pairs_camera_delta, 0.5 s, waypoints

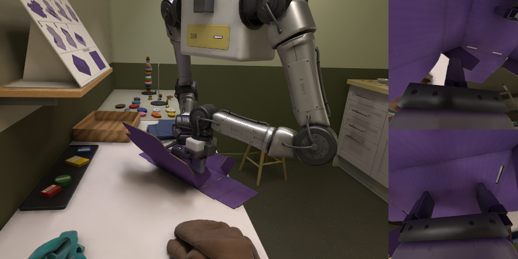R -38 145 1078, -3 94 33, -71 -25 65, 90. L 14 125 902, -10 96 27, 71 -13 69, 0. Base. Camera 507, 4 -94 -33

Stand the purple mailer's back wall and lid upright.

R: position x=+0 y=+6 z=+3 rotation rx=+0.1 ry=+0.4 rz=+0.2 grip=+1 | L: position x=+43 y=+0 z=+44 rotation rx=-6.1 ry=-1.8 rz=+5.7 grip=+1 | base forward=+0 left=+0 turn_left=+0.0
